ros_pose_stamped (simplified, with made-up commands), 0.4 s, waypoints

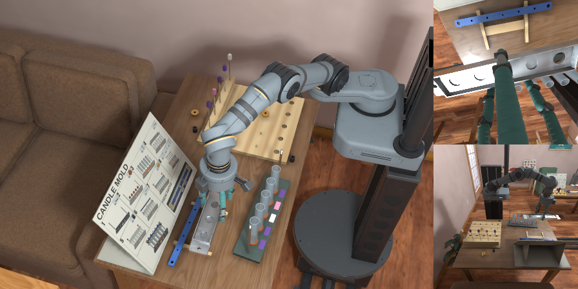R 449 463 218, 0 1 -100, 47 -88 -1, 74. Base. Camera 241 1234 1498, 16 -60 -78, -97 -25 -1
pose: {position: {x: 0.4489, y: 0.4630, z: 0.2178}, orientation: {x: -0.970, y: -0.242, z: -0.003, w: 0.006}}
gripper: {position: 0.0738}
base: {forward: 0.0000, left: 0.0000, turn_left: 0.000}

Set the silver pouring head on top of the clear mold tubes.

pose: {position: {x: 0.4377, y: 0.4524, z: 0.2258}, orientation: {x: -0.925, y: -0.381, z: -0.001, w: 0.003}}
gripper: {position: 0.0635}
